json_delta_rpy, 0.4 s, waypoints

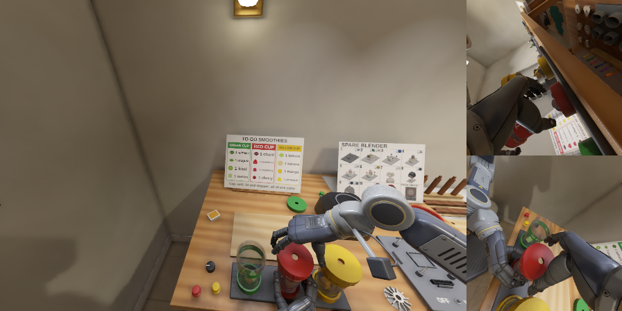R 362 -141 180, -1 0 -100, 24 97 -1, 96, tips 16 -12 123, 24 106 124, 6 106 125, -10 40 66, -21 39 59. L 357 -139 67, 98 1 -18, -1 100 0, 57, tips 15 -10 125, 22 -81 125, 5 -83 125, -13 -84 121, -27 -85 109. Base. Camera 122 6 613, 86 8 -50, 9 -100 0

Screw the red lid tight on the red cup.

{"right": {"position": {"x": 0.1, "y": 0.7, "z": -3.6}, "rotation": {"roll": 0.1, "pitch": -0.1, "yaw": 46.4}, "thumb": {"thumb_x": 0.1, "thumb_y": 0.1, "thumb_z": 0.4}, "index": {"index_x": 0.6, "index_y": 0.9, "index_z": -0.3}, "middle": {"middle_x": -0.4, "middle_y": 0.3, "middle_z": 0.0}, "ring": {"ring_x": 0.0, "ring_y": -0.1, "ring_z": -0.3}, "little": {"little_x": 0.3, "little_y": 0.0, "little_z": 0.1}}, "left": {"position": {"x": 0.2, "y": 0.3, "z": -0.4}, "rotation": {"roll": -0.1, "pitch": 0.0, "yaw": 0.0}, "grip": 0.44, "thumb": {"thumb_x": 4.6, "thumb_y": -61.2, "thumb_z": -27.1}, "index": {"index_x": -2.3, "index_y": 36.0, "index_z": -10.1}, "middle": {"middle_x": -0.6, "middle_y": 20.0, "middle_z": -5.0}, "ring": {"ring_x": 0.1, "ring_y": 9.7, "ring_z": -0.9}, "little": {"little_x": -1.6, "little_y": 2.8, "little_z": 1.0}}}
